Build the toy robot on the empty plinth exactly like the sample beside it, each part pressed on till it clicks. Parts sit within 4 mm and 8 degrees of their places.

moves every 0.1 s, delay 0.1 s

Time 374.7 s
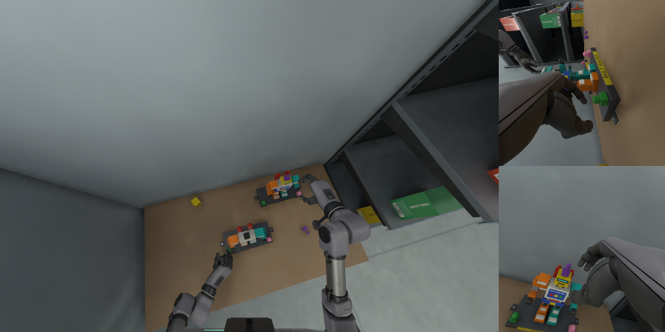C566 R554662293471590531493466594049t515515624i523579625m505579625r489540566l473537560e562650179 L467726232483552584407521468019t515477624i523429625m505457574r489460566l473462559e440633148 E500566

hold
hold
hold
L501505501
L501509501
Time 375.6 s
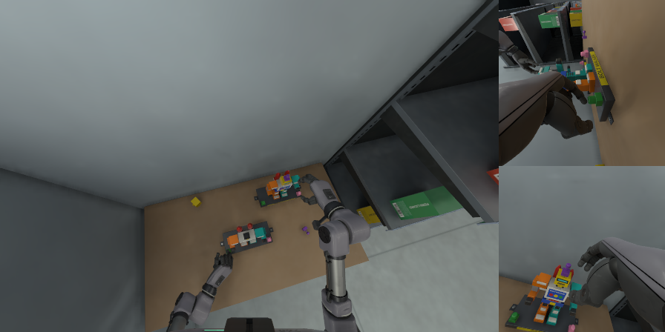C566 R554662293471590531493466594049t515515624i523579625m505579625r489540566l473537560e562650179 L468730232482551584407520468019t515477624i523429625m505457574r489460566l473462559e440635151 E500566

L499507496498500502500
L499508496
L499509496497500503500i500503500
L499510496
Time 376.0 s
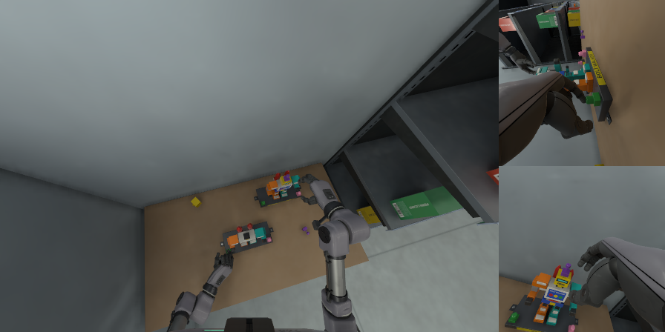C566 R554662293471590531493465594049t515515624i523579625m505579625r489540566l473537560e562650178 L468730232482551584407520468021t515477624i523426626m505457574r489460566l473462559e440636151 E500566

L499510495497500503500i499504500
Li499505500
L499506496498500502500
L499502497499500501500i499505500
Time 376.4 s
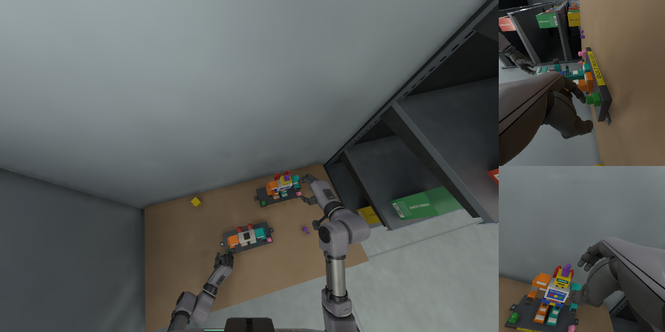C566 R554662293471590531493465594049t515515624i523579625m505579625r489540566l473537560e562650178 L468730232482551584407520468020t515478624i523427626m505457574r489460566l473462559e440636151 E500566

L499497498500500500500i499506500
L499493499500500500500
L498490499500500500500
L498489500i500499500
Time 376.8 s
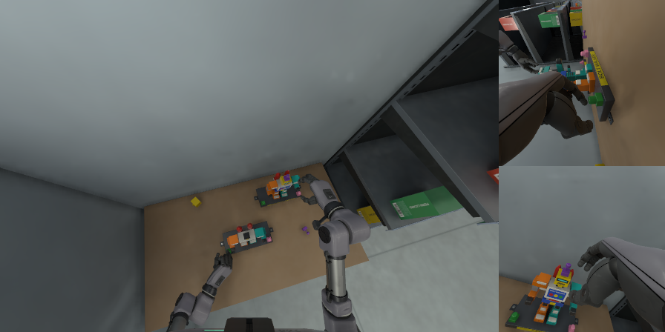C566 R554662293471590531493466594049t515515624i523579625m505579625r489540566l473537560e562650179 L468728232482551584408521468018t515478624i522433626m505457574r489460566l473462559e440635150 E500566

L499493500i500497500
Li500497500
Li500498500
hold
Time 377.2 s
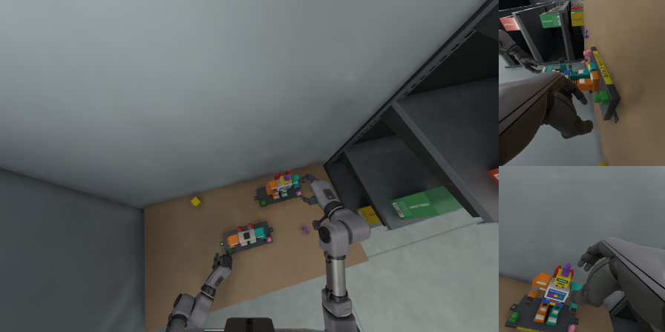C566 R554662293471590531493466594049t515515624i523579625m505579625r489540566l473537560e562650179 L467726232482551584408521468019t515478624i523430626m505457574r489460566l473462559e440633148 E500566

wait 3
L500501497501505504500t500503500i500497500
L499502494503509509500t500507500i500493500
L498502493504511512500t500508500i501493500
L498502493504511513500
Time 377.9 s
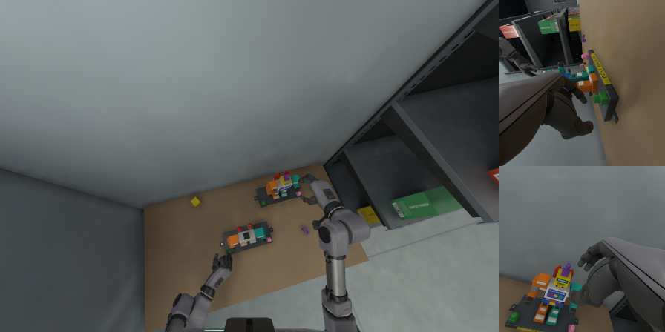C566 R554662293471590531493466594049t515515624i523579625m505579625r489540566l473537560e562650179 L467726230485547587404514476026t515482624i523425626m505457574r489460566l473462559e438633147 E500566

L498502492506515516500
L497503490508519520500i500499500
L496503490509521522500
L495503491510521522500
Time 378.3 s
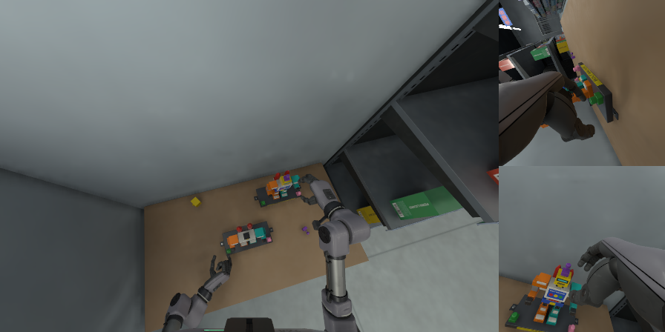C566 R554662293471590531493466594049t515515624i523579625m505579625r489540566l473537560e562650179 L467727227496536593400490499032t515486624i523422626m505457574r489460566l473462559e436632147 E500566

L495502493511521522500
L494502494511521521500
L494501496511521521500
L493500498512522521500
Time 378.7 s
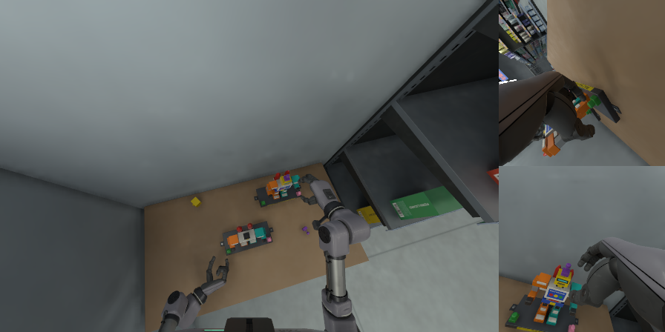C566 R554662293471590531493466594049t515515624i523579625m505579625r489540566l473537560e562650179 L465727224516522596412459524032t515486624i523422626m505457574r489460566l473462559e433631146 E500566

L493500499513522521500
L493499501513521520500
L493498503514521519500
L493498505515521519500
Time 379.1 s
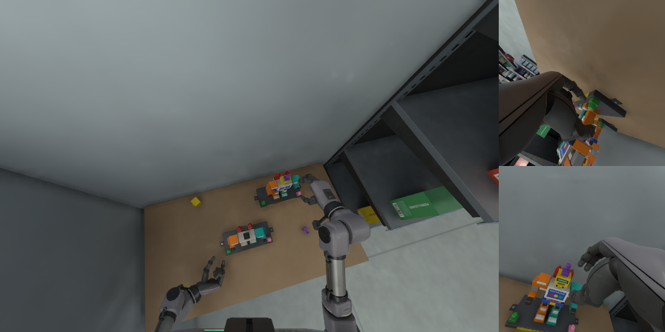C566 R554662293471590531493466594049t515515624i523579625m505579625r489540566l473537560e562650179 L463726224541512590439430537032t515486624i523422626m505457574r489460566l473462559e431631147 E500566

L493498506515521519500
L494496507515521518500
L494495509515521518500
L493495512516521518500
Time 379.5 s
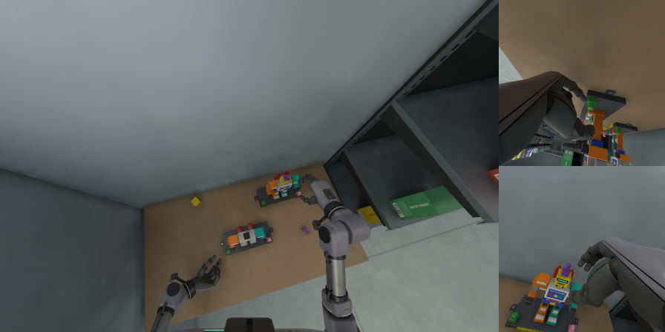C566 R554662293471590531493466594049t515515624i523579625m505579625r489540566l473537560e562650179 L461725226565508576472410534032t515486624i523422626m505457574r489460566l473462559e429632148 E500566

L493494514517521518500
L493493515517521518500
L494492516516520517500
L494491517517521517500
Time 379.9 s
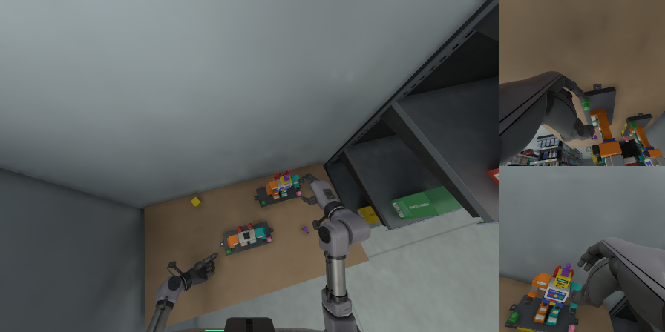C566 R554662293471590531493466594049t515515624i523579625m505579625r489540566l473537560e562650179 L459722231583511555504401514032t515486624i523422626m505457574r489460566l473462559e429633149 E500566

L494490519517521517500
L494489521518520517500
L494487523518520517500
L494485524518520517500
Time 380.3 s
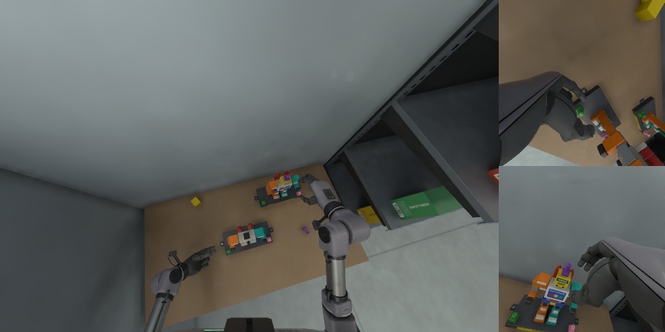C566 R554662293471590531493466594049t515515624i523579625m505579625r489540566l473537560e562650179 L457719237592520535526404488032t515486624i523422626m505457574r489460566l473462559e428634151 E500566

L495484526518520518500
L495483527519520518500
L496481528519520517500
L495479529519519517500
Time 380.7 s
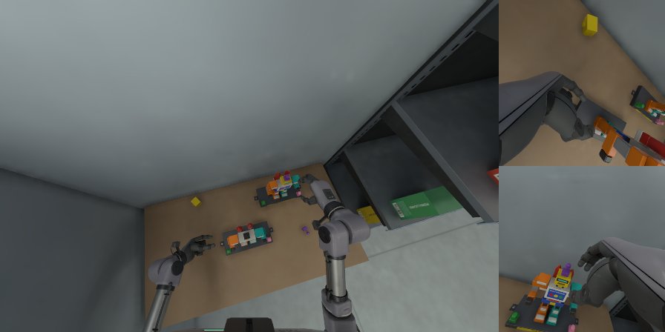C566 R554662293471590531493465594049t515515624i523579625m505579625r489540566l473537560e562650179 L455712248591540513541423450032t515486624i523422626m505457574r489460566l473462559e429638156 E500566

L495477530519518518500
L496475531520519518500
L496473531519518518500
L496470532519518518500
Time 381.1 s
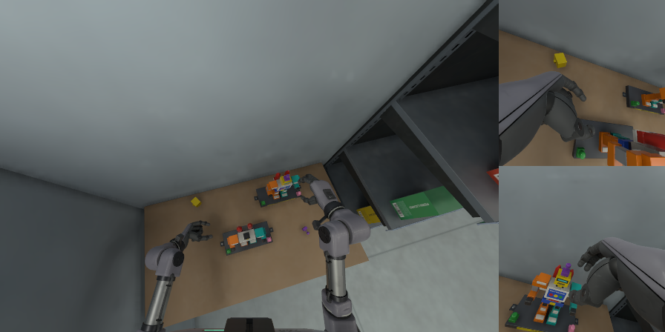C566 R554662293471590531493465594049t515515624i523579625m505579625r489540566l473537560e562650179 L452703260580560503539452422032t515486624i523422626m505457574r489460566l473462559e431641161 E500566

L497467533520517519500
L497466533520516519500
L496463533520516519500
L496460533521516519500
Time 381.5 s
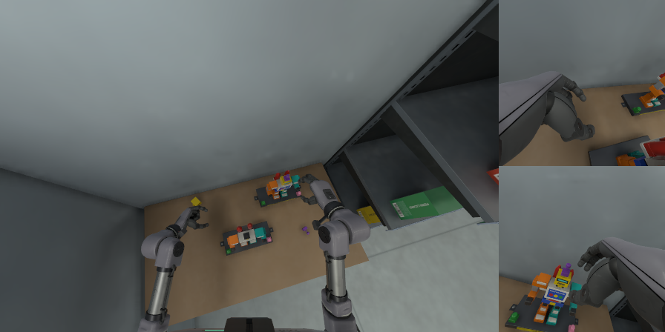C566 R554662293471590531493465594049t515515624i523579625m505579625r489540566l473537560e562650179 L450690274562578505526486405032t515486624i523422626m505457574r489460566l473462559e433645167 E500566

L497456533521515520500
L498454531521513520500
L498452530521513520500
L498454526520512519500
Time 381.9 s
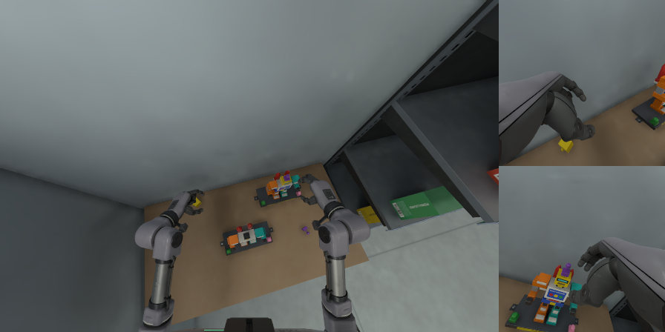C566 R554662293471590531493465594049t515515624i523579625m505579625r489540566l473537560e562650178 L448675286543589518507516402032t515486624i523422626m505457574r489460566l473462559e436648173 E500566

L498471516513507512500
L500488506
L500500500
hold
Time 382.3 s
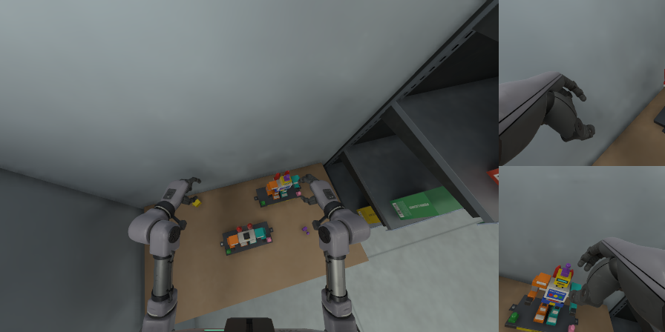C566 R554662293471590531493466594049t515515624i523579625m505579625r489540566l473537560e562650179 L447662294529591531492534406032t515486624i523422626m505457574r489460566l473462559e438650179 E500566

hold
B500500503
B499500509
B499499515
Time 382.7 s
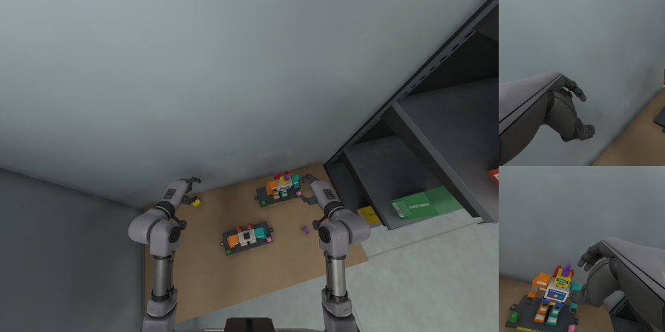C566 R554662293471590531493466594049t515515624i523579625m505579625r489540566l473537560e562650179 L447662294529591531492534406032t515486624i523422626m505457574r489460566l473462559e438650179 E500566

B499499522
B500499528
B500500534
B499500539
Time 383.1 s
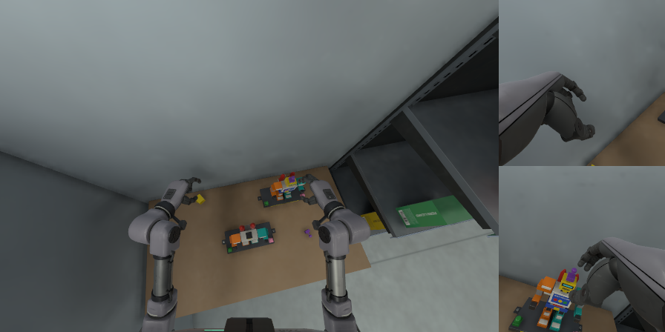C566 R554662293471590531493466594049t515515624i523579625m505579625r489540566l473537560e562650179 L447662294529591531492534406032t515486624i523422626m505457574r489460566l473462559e438650179 E500566

B499499546
B498498552
B499498558
B499499561
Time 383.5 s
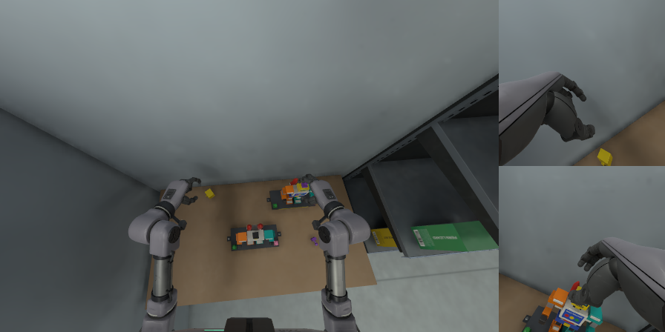C566 R554662293471591531493466594049t515515624i523579625m505579625r489540566l473537560e562650180 L447662294529591531492534406032t515486624i523422626m505457574r489460566l473462559e438650178 E500566

B499499566
B498499570
B498498576
B498498578
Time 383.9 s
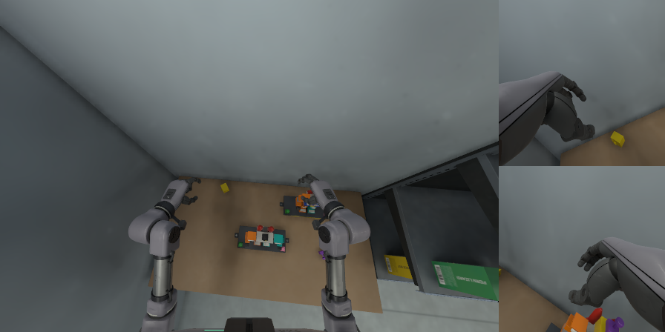C566 R554662293471591531493466594049t515515624i523579625m505579625r489540566l473537560e562650180 L447662294529591531492534406032t515486624i523422626m505457574r489460566l473462559e438650177 E500566

B498498581
B498498584
B498498585
B498498588
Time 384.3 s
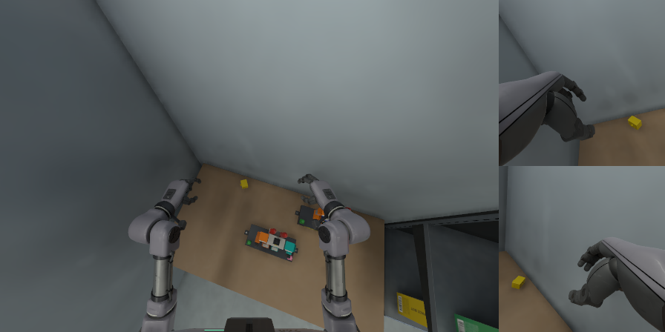C566 R554662293471591531493466594049t515515624i523579625m505579625r489540566l473537560e563650181 L447662294529591531492534406032t515486624i523422626m505457574r489460566l473462559e438650177 E500566

B498498588
B498498590
B498498588
B498498589
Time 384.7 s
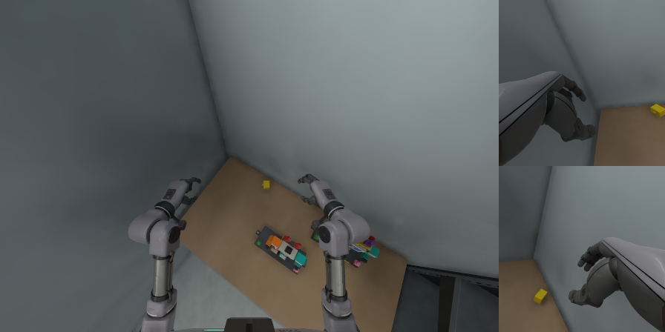C566 R554662293471591531493466594049t515515624i523579625m505579625r489540566l473537560e562650181 L447662294529590531492534406032t515486624i523422626m505457574r489460566l473462559e438650177 E500566

B498498588
B498498588
B498498586
B498498583
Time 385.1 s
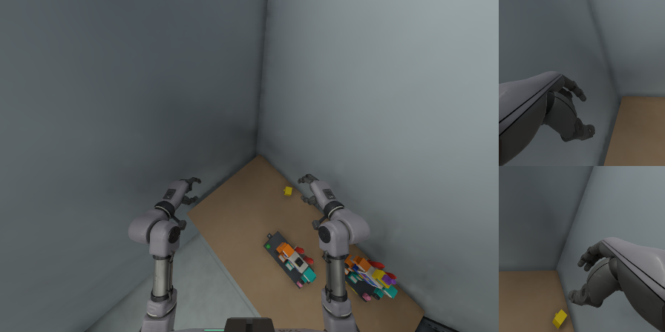C566 R554662293471591531493466594049t515515624i523579625m505579625r489540566l473537560e562650179 L447662294529591531492534406032t515486624i523422626m505457574r489460566l473462559e438650179 E500566

B498498581
B499499577
B499499574
B499499571
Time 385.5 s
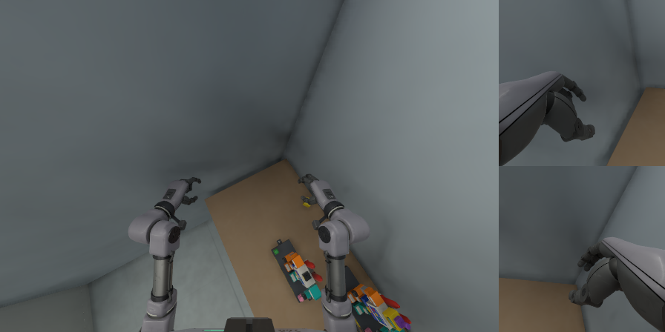C566 R554662293471591531493466594049t515515624i523579625m505579625r489540566l473537560e562650180 L447662294529591531492534406032t515486624i523422626m505457574r489460566l473462559e438650177 E500566

B498498567
B498498562
B498499557
B499499551
